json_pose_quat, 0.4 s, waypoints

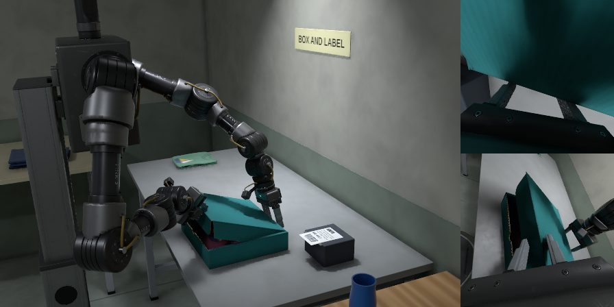R 315 -37 150, 55 63 -55, 70 2 72, 36. L 587 -16 46, 17 -21 -96, -2 98 -21, 80. Base. Camera -38 -1381 781, 31 90 -30, 94 -34 -4
{"right": {"position": [0.315, -0.037, 0.150], "rotation": [0.040, 0.518, 0.712, 0.473], "gripper": 0.036}, "left": {"position": [0.587, -0.016, 0.046], "rotation": [0.083, -0.019, 0.991, -0.105], "gripper": 0.080}, "base": [0.000, 0.000, 0.000]}

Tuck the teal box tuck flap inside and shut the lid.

{"right": {"position": [0.314, -0.037, 0.132], "rotation": [0.078, 0.499, 0.706, 0.497], "gripper": 0.032}, "left": {"position": [0.586, -0.017, 0.045], "rotation": [0.083, -0.022, 0.991, -0.106]}}
